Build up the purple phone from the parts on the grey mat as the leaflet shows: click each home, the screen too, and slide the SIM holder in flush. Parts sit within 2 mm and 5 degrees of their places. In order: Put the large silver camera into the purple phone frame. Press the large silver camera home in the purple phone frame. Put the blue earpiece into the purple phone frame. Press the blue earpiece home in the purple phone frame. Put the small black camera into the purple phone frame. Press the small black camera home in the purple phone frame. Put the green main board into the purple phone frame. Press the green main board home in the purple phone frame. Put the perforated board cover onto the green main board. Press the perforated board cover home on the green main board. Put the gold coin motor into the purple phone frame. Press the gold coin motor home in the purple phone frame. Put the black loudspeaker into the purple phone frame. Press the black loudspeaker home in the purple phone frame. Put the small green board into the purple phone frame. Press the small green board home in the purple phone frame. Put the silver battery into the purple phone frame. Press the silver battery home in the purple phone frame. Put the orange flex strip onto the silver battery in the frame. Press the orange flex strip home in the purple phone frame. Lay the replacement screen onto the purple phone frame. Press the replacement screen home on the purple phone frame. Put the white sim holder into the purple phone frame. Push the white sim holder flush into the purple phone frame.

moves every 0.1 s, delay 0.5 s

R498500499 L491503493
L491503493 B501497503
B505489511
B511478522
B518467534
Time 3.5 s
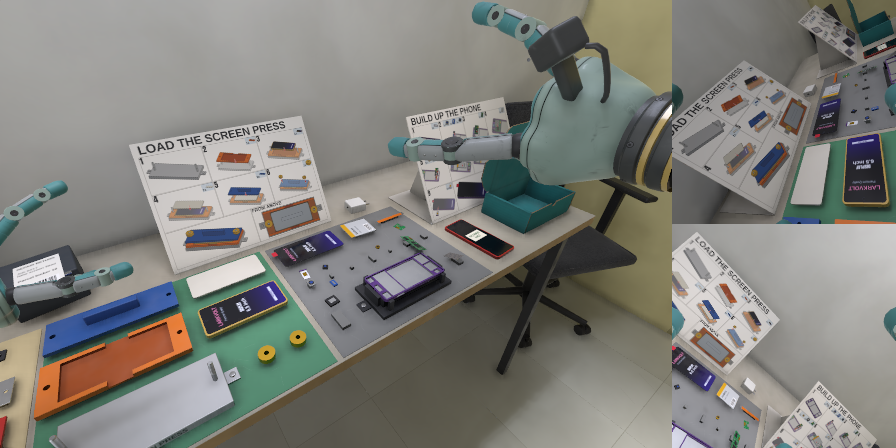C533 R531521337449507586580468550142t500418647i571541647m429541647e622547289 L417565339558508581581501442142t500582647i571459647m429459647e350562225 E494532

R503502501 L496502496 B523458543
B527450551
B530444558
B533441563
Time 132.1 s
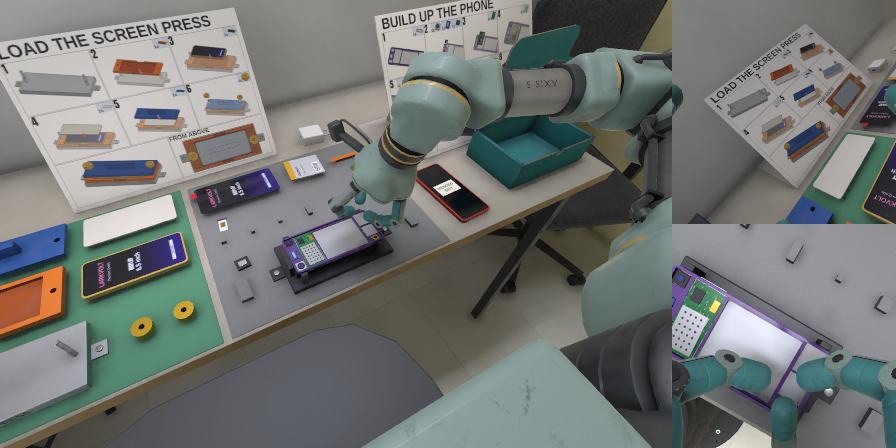C549 R508600345471594519587518546020t500482633i516509633m484509633e596546335 L383559308526506596597501474142t500582647i571459647m429459647e362561181 E473549

hold
hold
hold
hold
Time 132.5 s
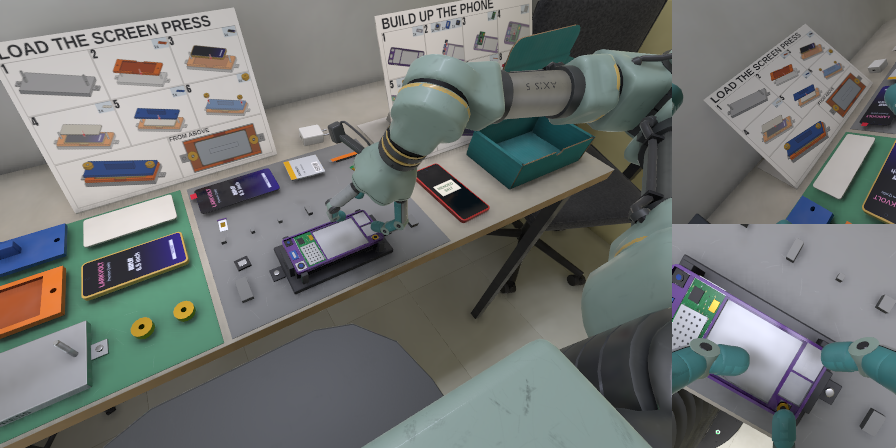C549 R508601345471594519587518546067t500459643i536521644m464521644e596546335 L383559308526506596597501474142t500582647i571459647m429459647e362561181 E473549

R500500499
R499502498
R499503498
R500504498
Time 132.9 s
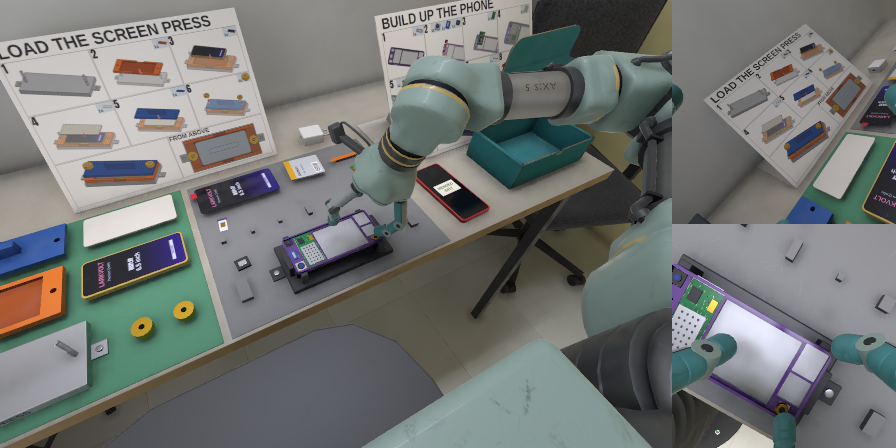C549 R508602345471594519587518546074t500455647i539523647m461523647e596546335 L383559308526506596597501474142t500582647i571459647m429459647e362561181 E473549

R501504499
R501504499
R501504499
R501505499
R501506499
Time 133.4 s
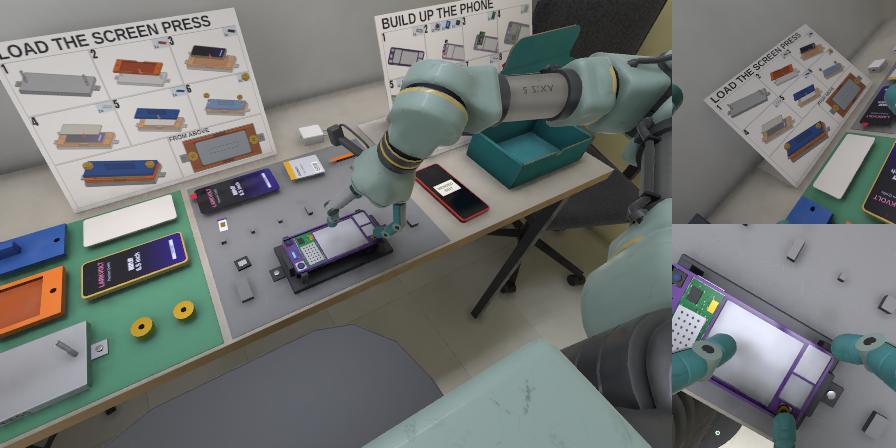C549 R508603345471594519587518546075t500455647i539523647m461523647e595547336 L383559308526506596597501474142t500582647i571459647m429459647e362561181 E473549

R500507499
R500507500m497500501
hold
Rm495501502
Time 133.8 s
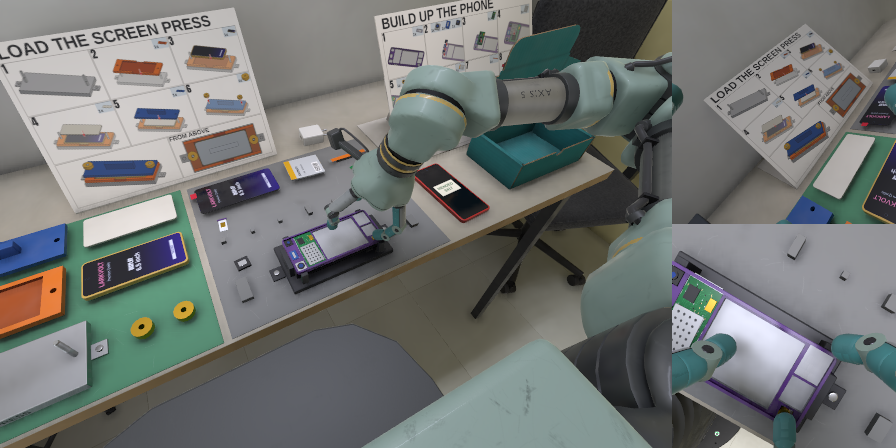C549 R508604345471594519587518546074t500455647i539523647m462522646e595547336 L383559308526506596597501474142t500582647i571459647m429459647e362561181 E473549

Rm494502503
Rm493502503
R500504500501500501500m492503503
Rm491503503
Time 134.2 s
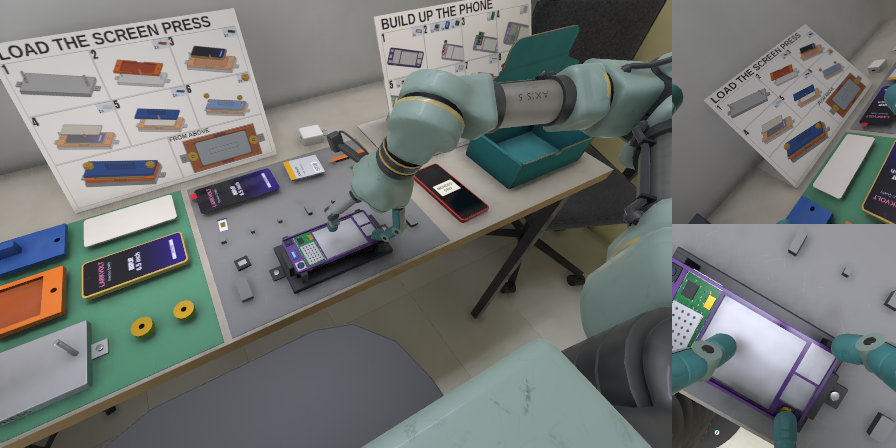C549 R508605345472594518587517546072t500455647i539523647m465521645e595548336 L383559308526506596597501474142t500582647i571459647m429459647e362562181 E473549

R500505500m490504503
Rm490504503
R500506500m489504503
R500507500m488504503
Rm488505503
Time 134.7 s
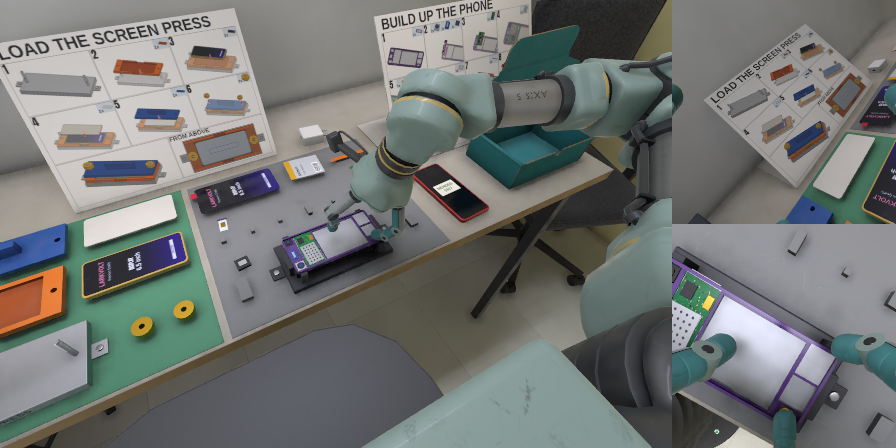C549 R508605345472594518587517546072t500455647i539523647m465521645e595548336 L383559308526506596597501474142t500582647i571459647m429459647e362562181 E473549

R501508500m487505503
Rm486505503
Rm486506503
Rm485506503
Rm484507503
hold
Rm483507503
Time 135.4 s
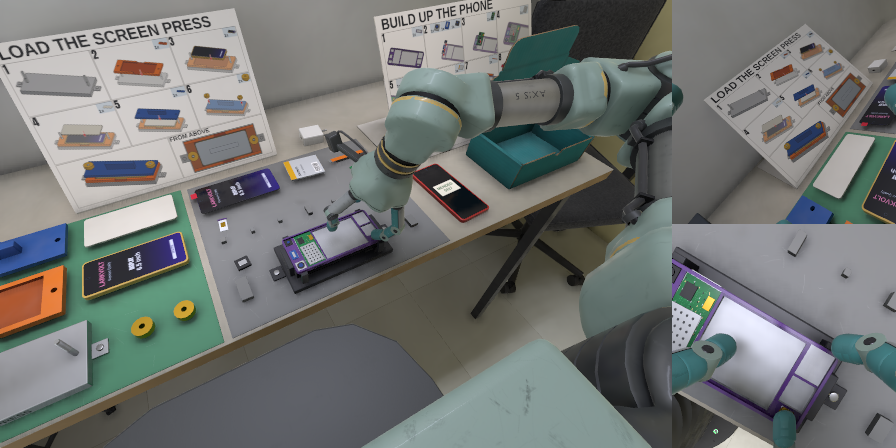C549 R508605345472594518587516546072t500455647i539523647m464521646e594548337 L383559308526506596597501474142t500582647i571459647m429459647e362562182 E473549

R500502499t500507494i493496492m503498492
R499492498501499501500t500511490i490494487m508495487
R489485496501496499500t500512487i490494487m509495487e486489508
R473480491501491495500t500511492i491494493m510495493e464480519
R457485487500485491500t500507496i496498498m504498498
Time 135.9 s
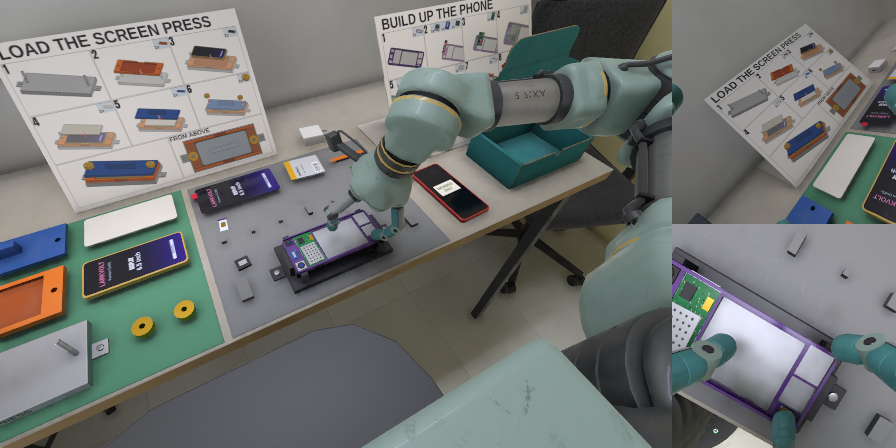C549 R508605346472594518587516546072t500455647i539523647m464521646e595547337 L383559308526506596597501474142t500582647i571459647m429459647e362562182 E473549

R445494484499481488500i496498499m503498499
R439500483498479487500t500503499i496498500m503498500
R437505482497478487500t500497502i496497498m505497498
R438509481497478487500t500504498i485491492m515491492
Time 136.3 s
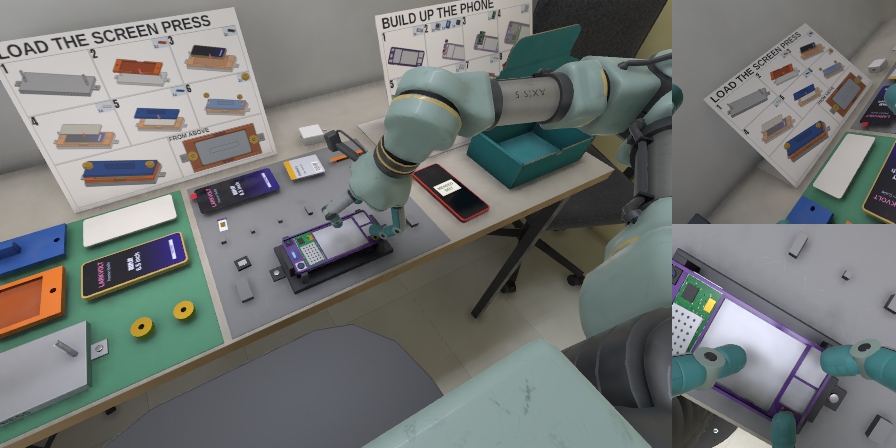C549 R506603344473595518586516548049t500467635i528516634m472516634e591545338 L383559308526506596597501474142t500582647i571459647m429459647e362561181 E473549

R439511482496478488500t500502499i499499500m501499500
R443514483496479489500t500503499
R449516484496481491500
R458518487496485493500
